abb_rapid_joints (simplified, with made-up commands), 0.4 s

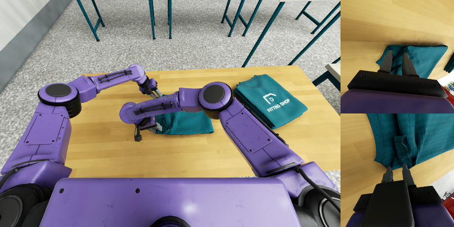R joints 87 -17 63 71 -51 -110 120, 389 72 848, 3 -45 -89, 5 -89 45, 29. L joints 85 23 67 60 -40 -60 -138, 616 82 848, 3 -45 -89, 5 -89 45, 29. Torso joints 789. Base. Head 0 60. Camera 117 1 1488, 50 0 -87, 0 -100 0
T_ROB_R: MoveAbsJ [87.1,-17.0,62.7,70.9,-50.8,-110.4,120.0], v10, fine, tool0;
T_ROB_R: g_MoveTo 29.0;
T_ROB_L: MoveAbsJ [84.5,22.8,67.4,59.9,-39.5,-60.0,-137.9], v10, fine, tool0;
T_ROB_L: g_MoveTo 28.9;
Set_torso [788.5];
Set_base [0.0,0.0,0.0];
Set_head [0.0,60.0];

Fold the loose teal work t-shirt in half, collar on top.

T_ROB_R: MoveAbsJ [89.0,-11.2,67.5,78.3,-55.7,-102.7,117.8], v80, fine, tool0;
T_ROB_L: MoveAbsJ [90.8,20.3,61.7,61.4,-41.7,-65.4,-128.6], v80, fine, tool0;
